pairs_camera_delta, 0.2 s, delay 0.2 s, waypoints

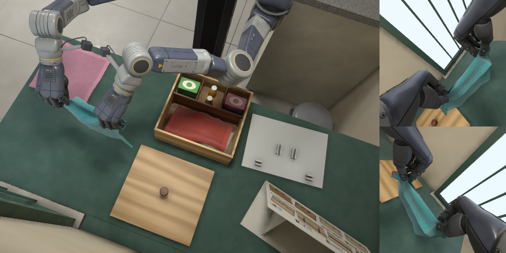R -385 -79 933, -9 42 90, -4 91 -42, 1, tips 14 35 126, 20 51 126, 4 50 127, -13 47 122, -27 49 109. L -240 -23 917, -9 41 90, 67 -65 37, 0, tips 14 -37 126, 20 -52 126, 4 -52 126, -13 -47 122, -27 -49 110. Base. Camera 1130, 7 -36 -93

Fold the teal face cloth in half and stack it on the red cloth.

R: position x=-10 y=+25 z=+43 rotation rx=-1.3 ry=-1.4 rz=-2.4 grip=-1 thumb thumb_x=+3 thumb_y=+24 thumb_z=-9 index index_x=+0 index_y=-10 index_z=-5 middle middle_x=+1 middle_y=-8 middle_z=-4 ring ring_x=+0 ring_y=+1 ring_z=+0 little little_x=+0 little_y=+0 little_z=+0 | L: position x=-10 y=+26 z=+42 rotation rx=-1.5 ry=-1.5 rz=-2.5 grip=-1 thumb thumb_x=+3 thumb_y=-24 thumb_z=-9 index index_x=+0 index_y=+14 index_z=-5 middle middle_x=+1 middle_y=+7 middle_z=-4 ring ring_x=+0 ring_y=+0 ring_z=+0 little little_x=+0 little_y=+0 little_z=+0 | base forward=+0 left=+0 turn_left=+0.0
